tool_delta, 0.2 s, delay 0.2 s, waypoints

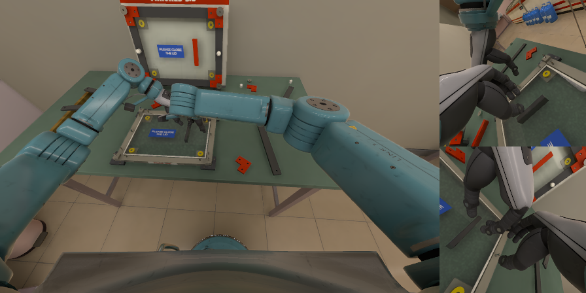R -55 411 394, 15 99 3, 11 -5 99, 41, tips 15 18 124, 24 74 125, 6 74 125. L -134 412 401, 15 99 3, -98 14 11, 19, tips 15 -30 124, 24 -63 125, 7 -63 125. Base. Head 0 55. Camera 500, 0 82 57, 100 0 0

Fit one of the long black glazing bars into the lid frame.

R500500501500500501497t500501500i500500500m500501500 L500500501500500501501t500500500i500500500m500500500 B500499500 E501500
